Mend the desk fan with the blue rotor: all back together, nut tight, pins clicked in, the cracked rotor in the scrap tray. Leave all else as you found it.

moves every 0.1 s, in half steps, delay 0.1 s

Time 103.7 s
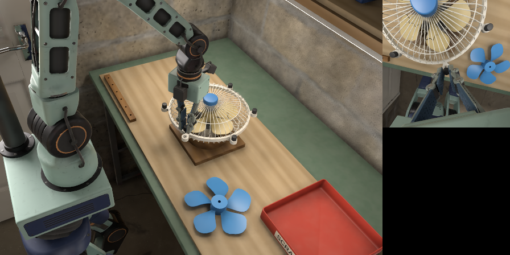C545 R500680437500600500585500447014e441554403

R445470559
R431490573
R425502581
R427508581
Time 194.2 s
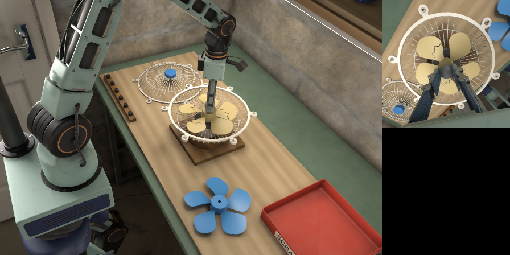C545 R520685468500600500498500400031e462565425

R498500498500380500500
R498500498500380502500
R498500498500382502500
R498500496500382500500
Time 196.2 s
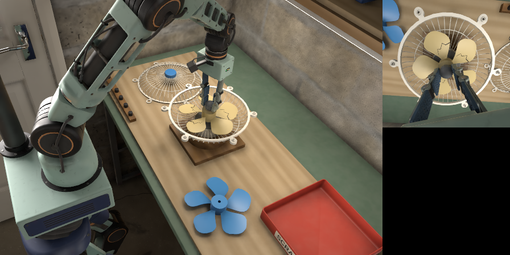C545 R520685468500600500426500567031e480570404

R500500500500500500500
hold
hold
hold
hold
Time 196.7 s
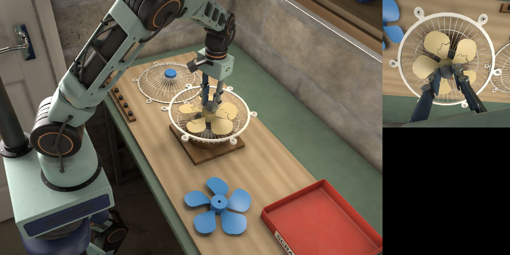C545 R520685468500600500426500567031e480570404

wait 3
R500496500500508500515
R500492502500522500500
R500492502500552500500
R498498500500582500500
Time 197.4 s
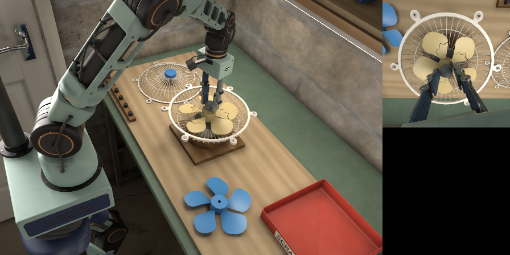C545 R520684468500600500435500576042e479570404

R500502500500602500500
R500500498500612500500
R500500500500614500500
R500500500500616500500
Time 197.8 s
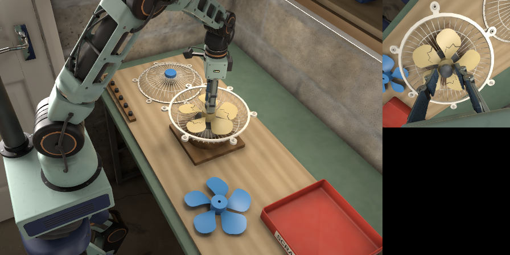C545 R520684468500600500506500600046e475567408

R500500500500614500500
R500500500500616500500
R500502500500614500500
R500500500500616500500
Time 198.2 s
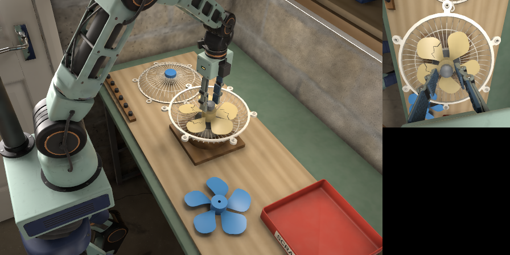C545 R520684468500600500573500569046e471566413

R500500500500616500500
R500500500500618502500
R500502500500616502500
R500502500500616500500
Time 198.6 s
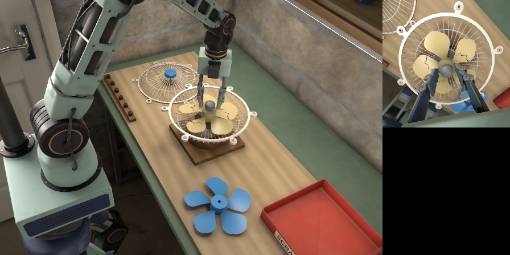C545 R520685468500600500597500478046e467565417

R498500500500616500500
R498500500500616500500
R500500498500614502500
R500502500500614502500
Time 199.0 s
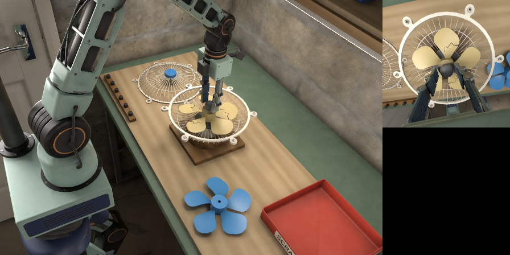C545 R520685468500600500546500411046e464565421

R500502500500616500500
R500500500498616500500
R500500500500614500500
R500502500500616500500
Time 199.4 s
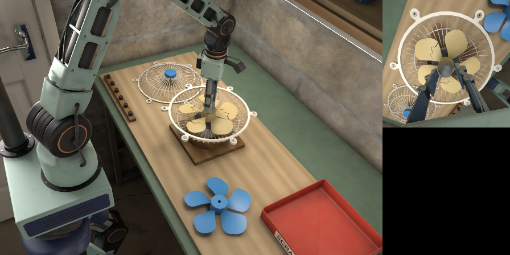C545 R520685468500600500462500407046e460565426

R500502500500616500500
R500500500500616500500
R500500500500616502500
R500500500500616502500
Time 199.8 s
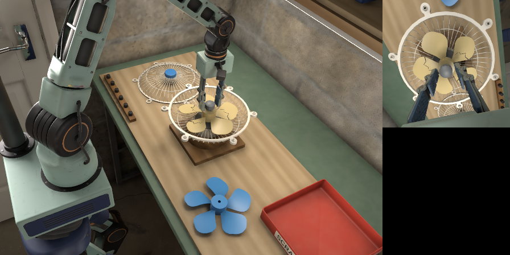C545 R520685468500600500405500469046e457566430

R500502500500614500500
R500502500500614500500
R500500500500604500500
R500500500498588500460
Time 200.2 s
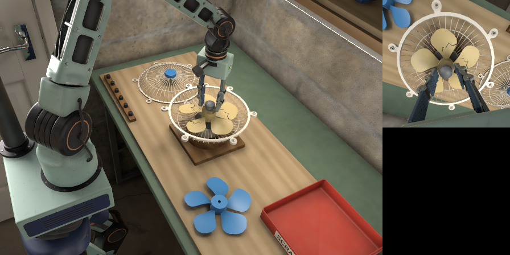C545 R520685468500600501409500542046e454567435

R500500500498558500460
R500500500500530500460
R500500500500510500464
R500500500500502500500
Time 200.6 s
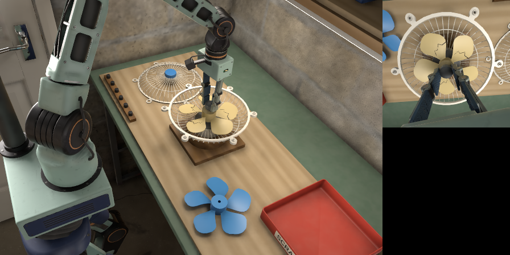C545 R520685468500600500439500579031e451568438

hold
hold
hold
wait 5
R500500500500462500500
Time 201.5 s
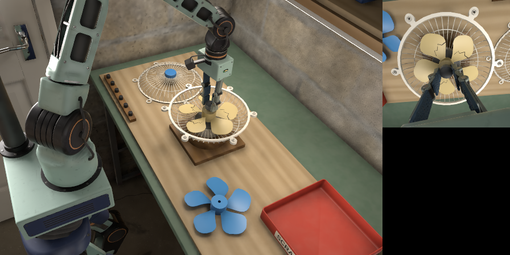C545 R520685468500600500439500579030e451568438

R500500500500424500500
R500500500500400500500
R500500500500388500500
R500500500500382500500
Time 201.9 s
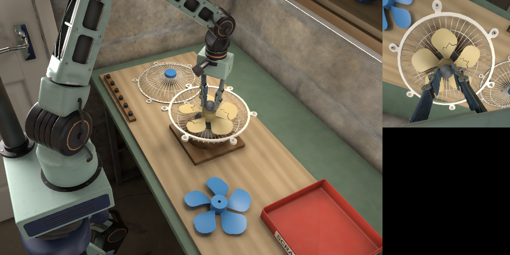C545 R520685468500600500405500533030e454567435

R500500500500382500500
R498500500500382500500
R498500500502380500500
R498500500502380500500
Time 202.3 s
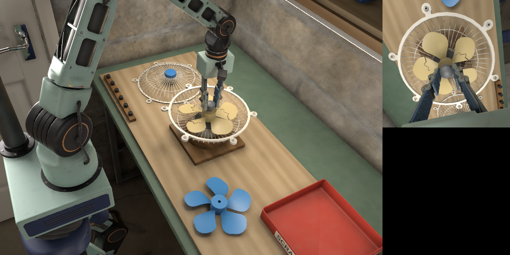C545 R520685468500600500415500448030e457566430

R498500500500382500500
R498500500502382500500
R498500498502380500500
R498500498500380500500
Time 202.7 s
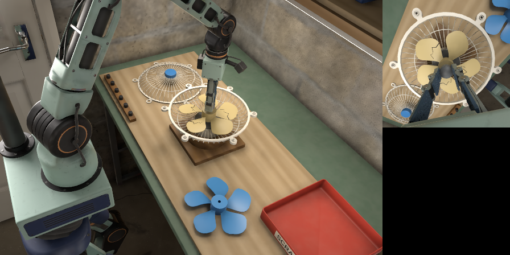C545 R520685468500600500487500401030e461565425

R498500498500380500500
R498500498502380500500
R498500498500382500500
R498500498500382500500
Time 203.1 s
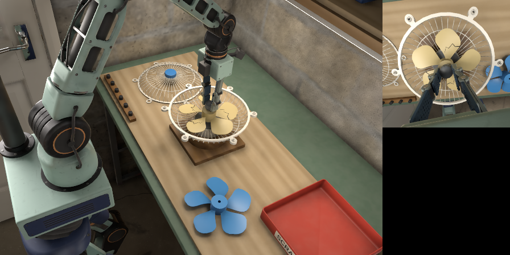C545 R520685468500600500569500427030e464565421

R498500498500380500500
R498500498500380500500
R498500498500382500500
R498500498500380500500
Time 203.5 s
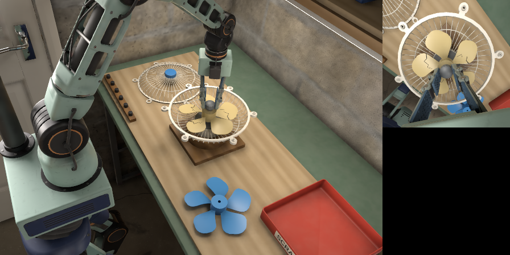C545 R520685468500600500600500507030e468565417

R500500498500380500500
R500500498500380500500
R500500498500382500500
R500498498500380500500
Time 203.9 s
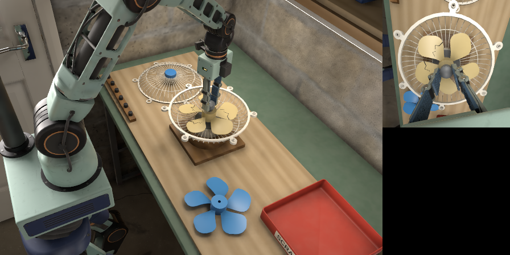C545 R520685468500600500557500582030e472566412

R500496498500382500500
R500496498500382500500
R500494498500382500500
R500492498500392500500
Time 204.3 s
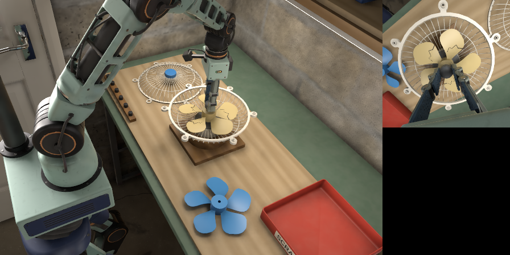C545 R520685468500600500472500596030e477568407

R500494500500406500500
R500500500500446500500
R500500502502482500500
hold
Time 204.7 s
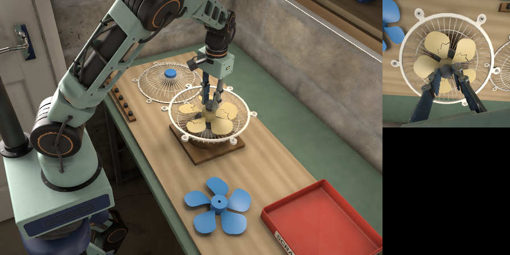C545 R520684468500600500426500567030e480570403

R500500500500500500500
R500498500
R504484498
R512470492500504500500
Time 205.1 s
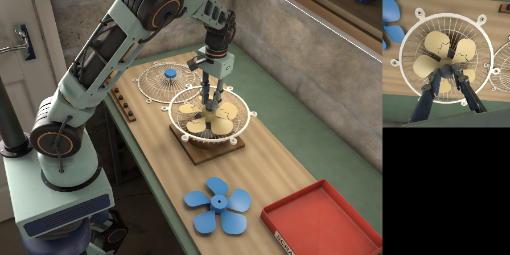C545 R520683468500600500426500567030e480570403

R540468474500526500500
R570474455500552500500
R589486443500566500500
R593496441500570500500
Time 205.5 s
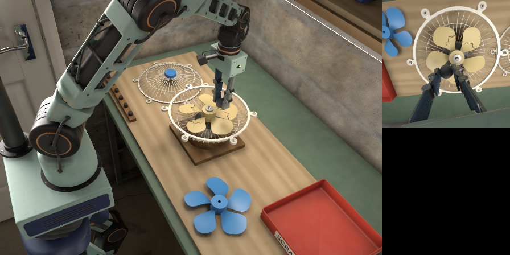C545 R531677461500600500446500584030e479569401

R591508443500570500500
R593516441500570500500
R591528441500570498500
R587538445500570498500
